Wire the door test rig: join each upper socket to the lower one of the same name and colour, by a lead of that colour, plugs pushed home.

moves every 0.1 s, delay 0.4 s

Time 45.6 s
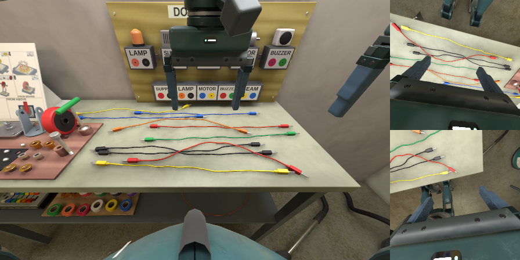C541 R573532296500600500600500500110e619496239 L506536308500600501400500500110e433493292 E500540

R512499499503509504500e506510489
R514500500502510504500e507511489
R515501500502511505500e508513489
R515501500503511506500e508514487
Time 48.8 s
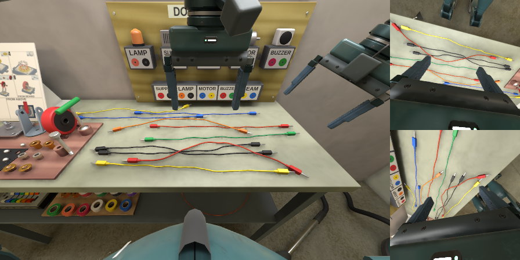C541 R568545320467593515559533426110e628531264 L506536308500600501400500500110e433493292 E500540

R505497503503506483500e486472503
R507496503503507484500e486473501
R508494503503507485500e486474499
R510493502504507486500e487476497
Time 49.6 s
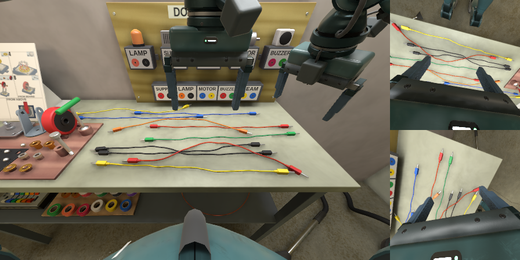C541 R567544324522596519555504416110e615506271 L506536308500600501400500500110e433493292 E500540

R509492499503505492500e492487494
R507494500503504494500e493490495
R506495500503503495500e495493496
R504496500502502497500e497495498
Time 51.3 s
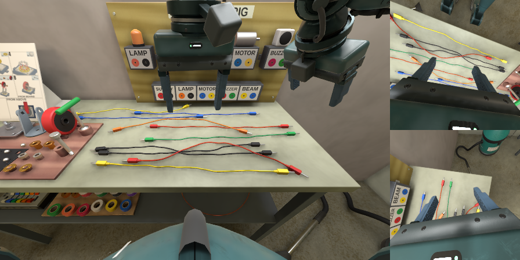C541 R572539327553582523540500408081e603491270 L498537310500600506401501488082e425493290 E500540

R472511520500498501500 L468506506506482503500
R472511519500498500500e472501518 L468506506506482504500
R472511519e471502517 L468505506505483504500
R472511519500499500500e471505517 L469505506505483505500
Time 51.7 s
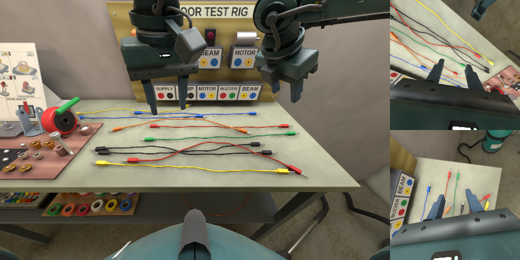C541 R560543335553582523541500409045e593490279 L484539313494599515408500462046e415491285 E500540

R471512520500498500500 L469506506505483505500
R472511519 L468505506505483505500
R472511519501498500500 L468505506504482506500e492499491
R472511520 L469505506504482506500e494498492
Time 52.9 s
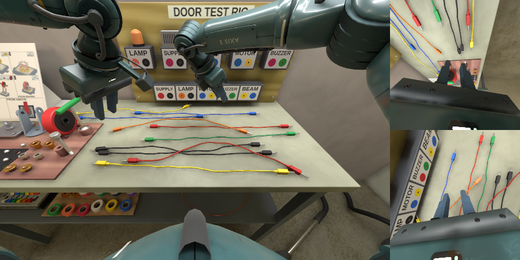C541 R523558360550582526547499412027e554503300 L442547321458589517464500407024e400493275 E500540

R489514509500499501500 L478504504500489504500
R493513505 L485503503500494502500
R497511502 L493501501
R499508500 L498500500
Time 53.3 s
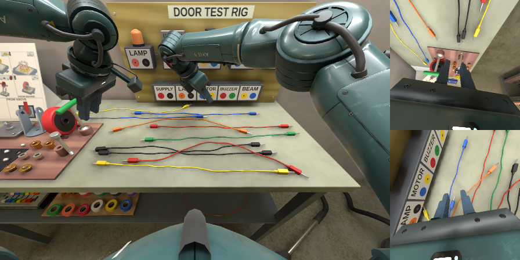C541 R512564368550582527549499413027e540512302 L428549323447584506489500401024e398494275 E500540

R501504500
hold
R500500500
hold
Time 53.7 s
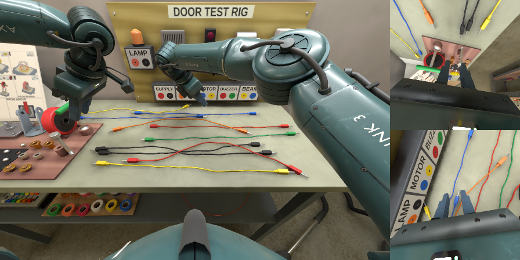C541 R508569370549582528549500413027e535517303 L421550324443582500500500400024e397496275 E500540

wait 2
R497509500
R494517500500501499500
R493523500500502499500
R494524500500502500500
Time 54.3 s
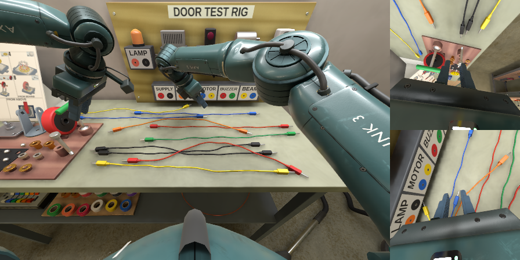C541 R508570370549582528549500413027e535517303 L421550324443582500500500400024e397496275 E500540

R497522500500502500500e497518503
R498518500
R499513500
R499507500
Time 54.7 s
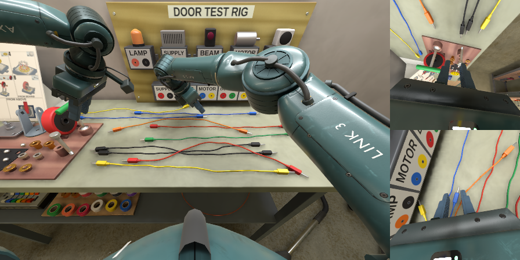C541 R506577370550582527548499412027e532522304 L421550324443582500500500400024e397495275 E500540

R500504500
R500504501500500501500
hold
R500504500
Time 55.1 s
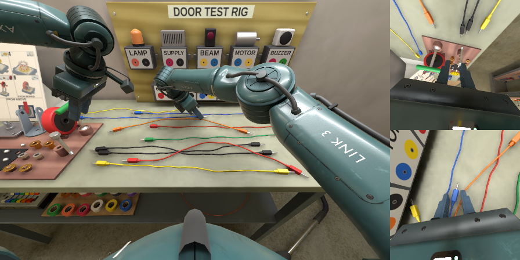C541 R505584370551582526546499411027e531528305 L421550325443582500500500400024e397496275 E500540

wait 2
R499502500
R498500500
R498501500
R498502499
R498503499500500500473
hold
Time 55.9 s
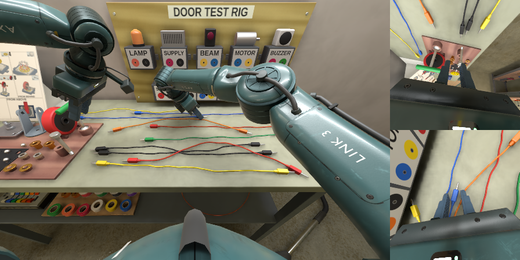C541 R505584370551582526546500411027e531528305 L421550325443582500500500400024e397495275 E500540

hold
hold
hold
hold
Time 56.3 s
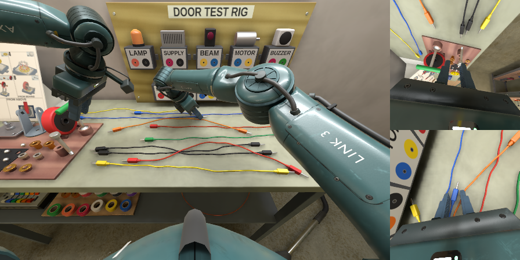C541 R505585370551582526546499411021e530528305 L421550325443582500500500400024e397495275 E500540

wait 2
R498493500500498501500
R497485500500496501500
R499481499500491500500
R500483498500485500500
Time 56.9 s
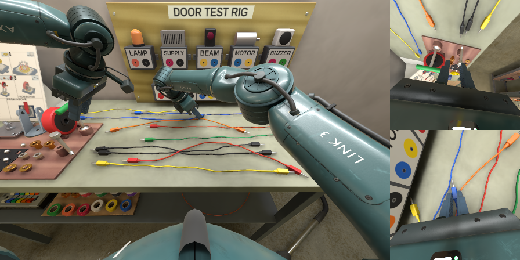C541 R504584370551582526546499411011e530528305 L421550325443582500500500400024e397495275 E500540

R502486497500482500500
R504487496500482500500
R505488495500482500500
R506489496500482500500
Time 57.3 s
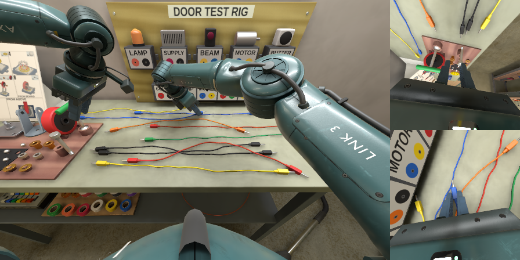C541 R504579369549582530553500415011e533523304 L421550324443582500500500400024e397495275 E500540

R506489499500482500500
R505488502500482500500
R504488505499482500500
R503489507500482500500
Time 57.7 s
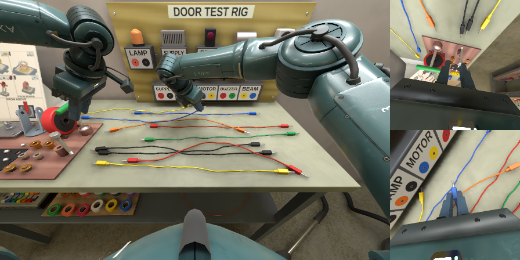C541 R505574368540582541571500430011e546513304 L421550324443582500500500400024e397495275 E500540

R503493510500482500500
R502497513500482500500
R501502514500482500500
R500505513500483500500
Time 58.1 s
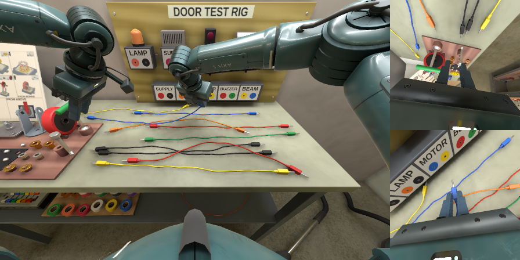C541 R507568368525582551589500455011e557508303 L421550324443582500500500400024e397495275 E500540

R500507513500485500500
R500507513500487500500
R500507511500492500500
R501504508
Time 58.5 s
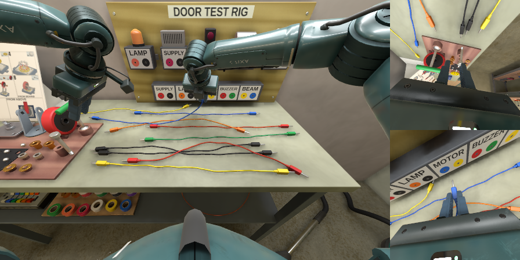C541 R508567373510582556598500482011e565509303 L421550324443582500500500400024e397495275 E500540

R500502504
hold
hold
hold
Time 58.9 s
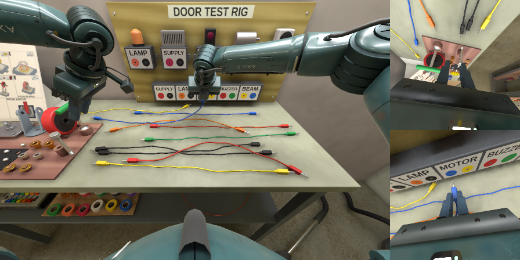C541 R508570379500582557600500500011e569513304 L421550324443582500500500400024e397495275 E500540

hold
R501501505
R501501509500499500500
R500501509
R499500508
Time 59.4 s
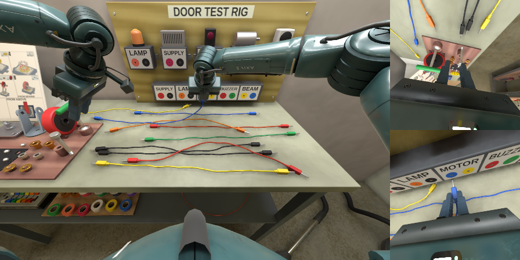C541 R508570380500582557600500500011e568514304 L421550324443582500500500400024e397495275 E500540

R499501509
R500501510
R500501508
hold
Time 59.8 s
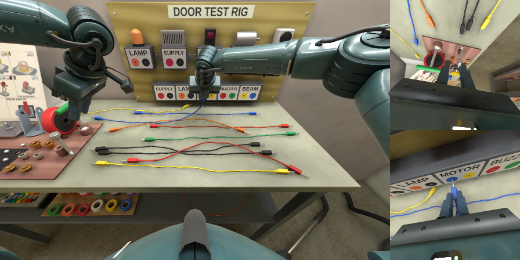C541 R508571383499582557600500501011e567515305 L421550324443582500500500400024e397495275 E500540

hold
hold
R500501506501500500500
R500501510502499500500
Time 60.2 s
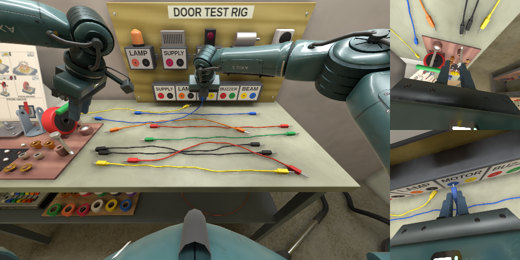C541 R508571386500582557600500501011e565517306 L421550325443582500500500400024e397496275 E500540

R500502512504499501500
R500503515507499501500
R500503515
R500503515
R500502515500500500500
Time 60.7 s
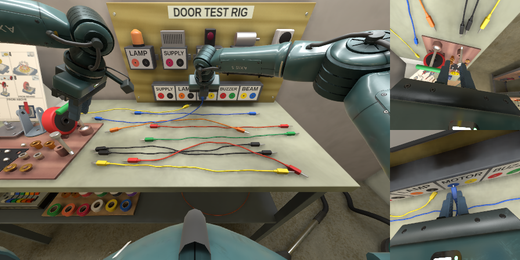C541 R508571387500582557600500501011e564517307 L421550325443582500500500400024e397496275 E500540

R500502514496500501500
R500502515498499501500
R500503515
R500503516507500501500
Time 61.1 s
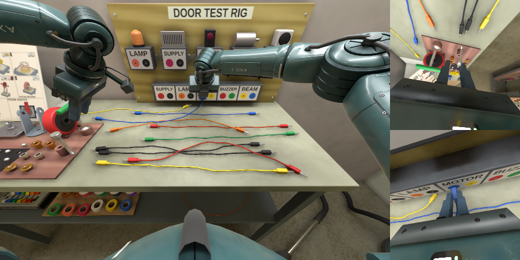C541 R508571389499580560600500502011e564518307 L421550325443582500500500400024e397496275 E500540

R500504517509500501500
hold
hold
R500502508503500501500
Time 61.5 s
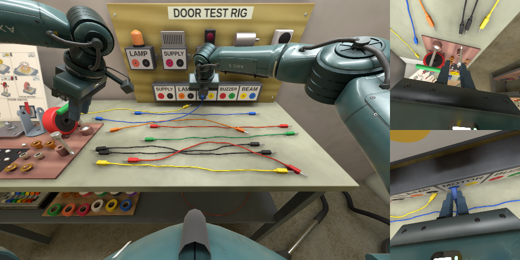C541 R508571389500584554600499502011e562519308 L421550325443582500500500400024e397496276 E500540

R500500501500500501513e502494498
R499499500
R499500499
hold
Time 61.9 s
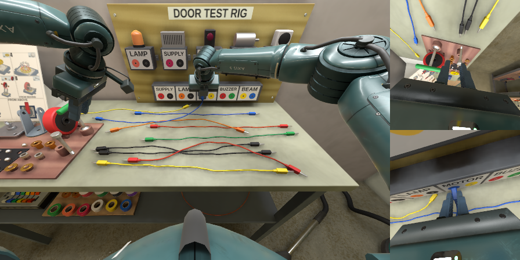C541 R508571389500582557600499501011e563518308 L421550325443582500500500400024e397496276 E500540

hold
hold
R500498499
R501491494
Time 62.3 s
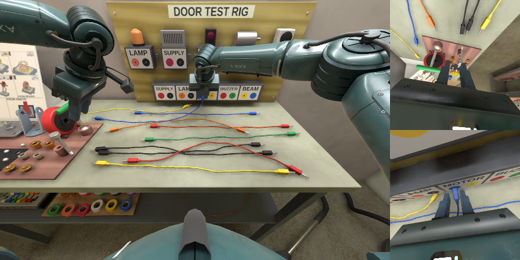C541 R508571388499582557600500501024e563517306 L421550324443582500500500400024e397495275 E500540

R502484488500501500500
R506484483500507500500
R510489481500514500500
R513494483500518500500
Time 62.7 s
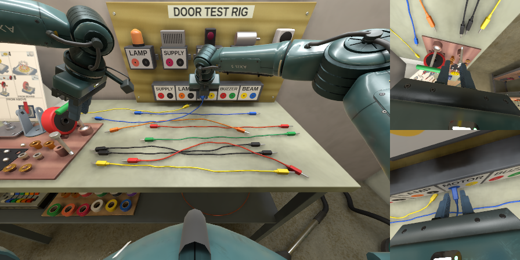C541 R508570388499582557600500501024e564516306 L421550324443582500500500400024e397495275 E500540

R513496485500518500500
R512498486499518500500
R512500486499519500500
R513500486500519500500
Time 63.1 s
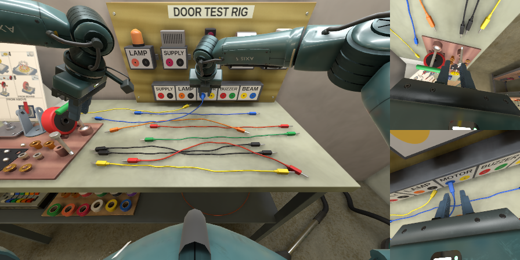C541 R510564381505582557600500491024e566510303 L421550324443582500500500400024e397495275 E500540

R513500486500518499500
R513501487500518499500
R512501487500519500500
R513501487500519500500
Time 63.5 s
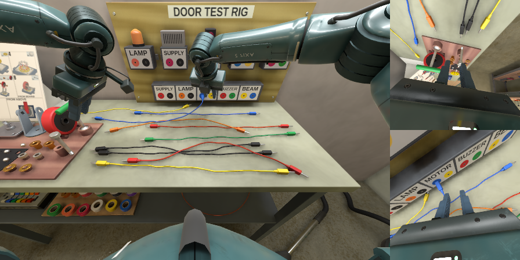C541 R516563375520582553593501463024e565507302 L421550324443582500500500400024e397495275 E500540

R513501487500518500500
R513501487500518500500
R513501487500519500500
R513501487499519500500
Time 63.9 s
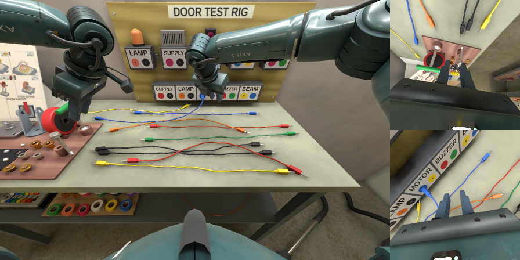C541 R522564369535582545579500439024e563505301 L421550324443582500500500400024e397495275 E500540

R513502487499518500500
R513502487500518500500
R513501487500519500500
R513501487500519500500
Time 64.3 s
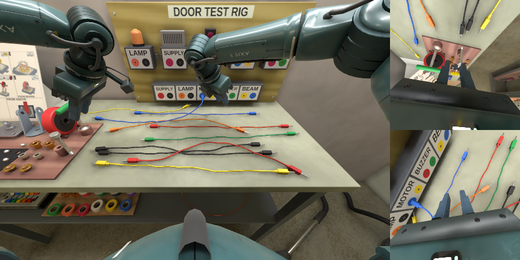C541 R527564363546582534559500419024e562505301 L421550324443582500500500400024e397495275 E500540

R513502487500518500500e501499499
R513502487500518500500
R513501487500518500500
R513503487499519500500
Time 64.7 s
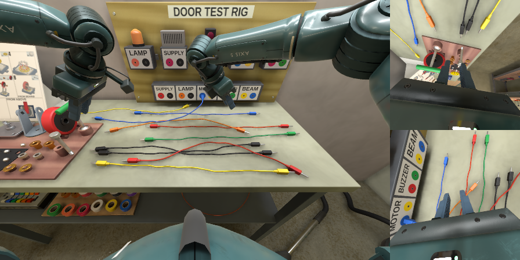C541 R533564358554582519534500406024e562506301 L421550324443582500500500400024e397495275 E500540

R513505487499519500500
R511508489500518500500
R509511491500517500500
R505513494500513500500
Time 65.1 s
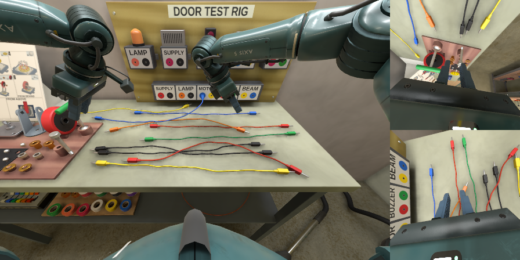C541 R539565352557582504507500400024e564505301 L421550324443582500500500400024e397495275 E500540

R502512498500508500500
R500507500500504500500
R500503500
hold
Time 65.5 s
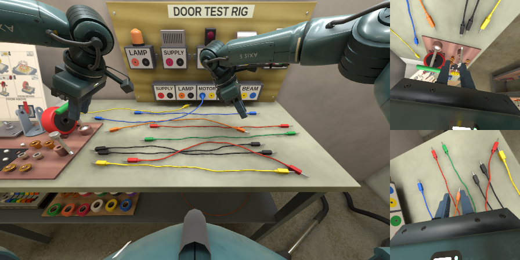C541 R544568347556582488479500402024e566508302 L421550324443582500500500400024e397495275 E500540

hold
hold
R499507500
R498515500500501500500
